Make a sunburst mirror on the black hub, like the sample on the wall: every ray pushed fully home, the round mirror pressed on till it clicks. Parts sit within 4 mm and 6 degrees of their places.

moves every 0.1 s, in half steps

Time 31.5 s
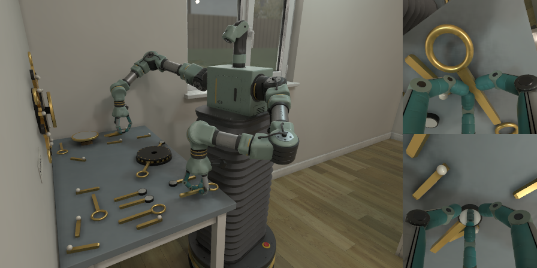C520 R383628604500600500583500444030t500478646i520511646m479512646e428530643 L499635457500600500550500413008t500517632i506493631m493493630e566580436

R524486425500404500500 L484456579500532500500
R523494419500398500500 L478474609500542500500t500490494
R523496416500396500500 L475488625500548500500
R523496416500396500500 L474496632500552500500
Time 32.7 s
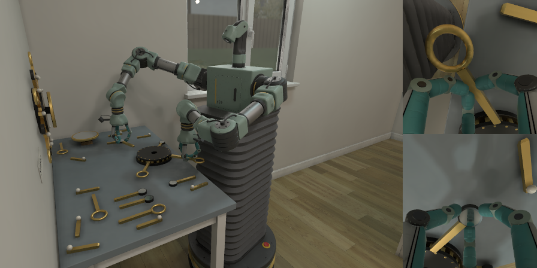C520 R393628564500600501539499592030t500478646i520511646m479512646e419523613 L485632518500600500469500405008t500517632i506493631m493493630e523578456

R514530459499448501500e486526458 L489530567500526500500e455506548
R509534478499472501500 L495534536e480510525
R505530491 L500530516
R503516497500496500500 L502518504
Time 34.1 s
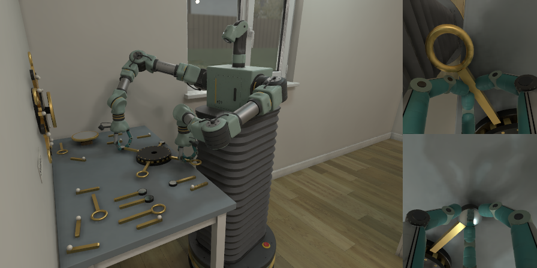C520 R395635560499600500519500598030t500478646i520511646m479512646e417527607 L483638524504600499462501408008t500517632i506493631m493493630e516580464

R515504495 L490504505
R515504495 L492506506
R514504496 L493504505
R514500496 L493502505
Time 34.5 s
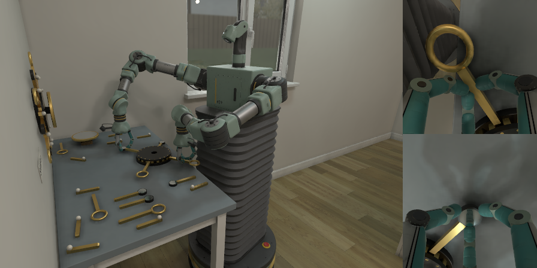C520 R397636559499600500519500598030t500478646i520511646m479512646e417527606 L481639525504600499462501408008t500517632i506493631m493493630e515580466

R515498495 L490498505
R519496493 L485496508
R526494491 L481494510
R529494491 L478494510
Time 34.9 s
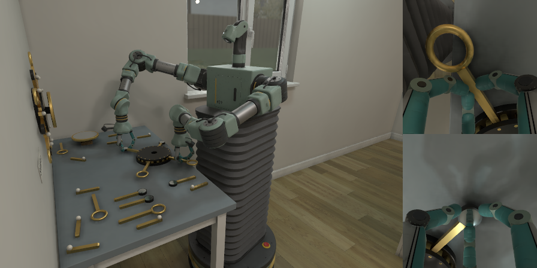C520 R400636558500600500519500598030t500478646i520511646m479512645e417527606 L478639526504600499462501408008t500517632i506493631m493493630e513580467

R528494490 L478496510
R525496490 L481496510
R519496493 L485498508
R515498495
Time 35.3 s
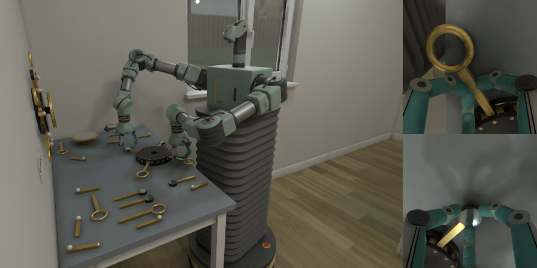C520 R403635556499600500519500598030t500478646i520511646m479512645e417526604 L475639528504600499462501408008t500517632i506493631m493493630e511579470

L497498503
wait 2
Rt500510495i487493494m512492494 Lt500492495i495506495m505505495
Rt500504499i495498499m504497499 Lt500497499i498503499m502502499
Rt500499500i501500500m499500500 Lt500501500i501500500m499500500
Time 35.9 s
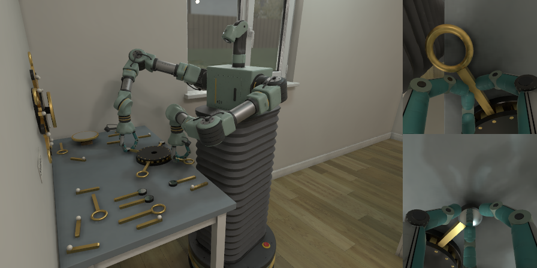C520 R404635556499600500519500598031t500477646i521512646m479512646e417525604 L474639528504600499462501408008t500517633i506493631m493493630e511579470

Rt500498500i501501500m498501500 Lt500502500i502499500m498499500
Rt500497500i502501500m497502500 Lt500503500i503498500m497498500
Rt500496500i502502499m496502500 Lt500504500i504498500m496498500
Rt500494500i504503499m496502500 Lt500511500i515493501m487494501
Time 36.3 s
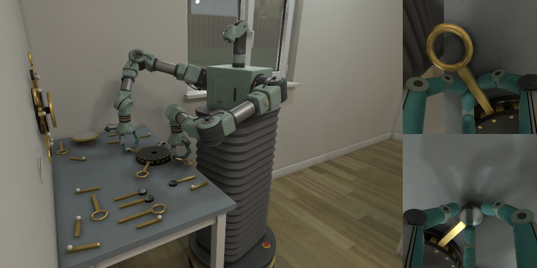C520 R404636556499600500519500598039t500473646i524514646m476514646e417526604 L474639528504600499462501408016t500521633i510491631m490491630e511579470

Ri504503500m496502501 Lt500508500i514495501m487495502
Rt500496501 Lt500504500
R501496501
Rt500499500m499501500 Lm497499501
hold
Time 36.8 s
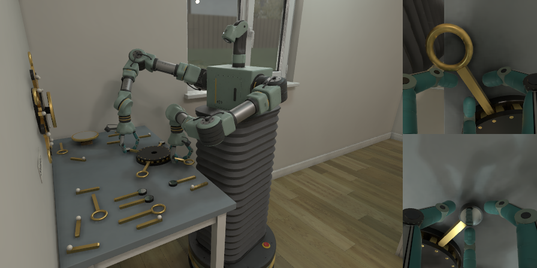C520 R404636556499600500519500598047t500468647i528516646m473516647e417526604 L474639528504600499462501408038t500527633i522486632m477486632e511579470

Li501500500
hold
R503492500 L504496498
R503482500 L507492498
R504468501 L507484498
R504450501 L506474500
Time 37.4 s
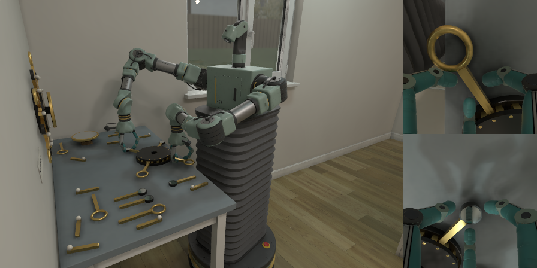C520 R404634556499600500519500598047t500468646i528516646m473516646e417524604 L474638528504600499462501408038t500527633i523486632m477486633e511579470

R504436501 L506464500
R503432500 L504452501
R503440500 L503442500
R503460500 L501444501
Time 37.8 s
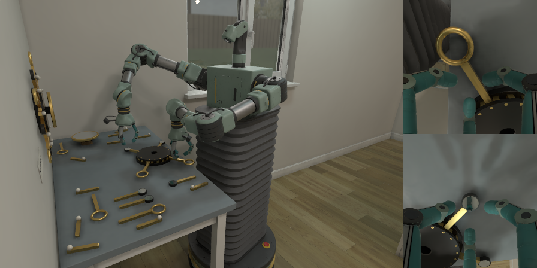C520 R404624556499600500519501598047t500468646i528516646m473516646e420518608 L475632528504600499462501408038t500527633i523486632m477486633e510574469

R503478500 L503456500
R504490501501500499500 L503474500
hold
R503496500
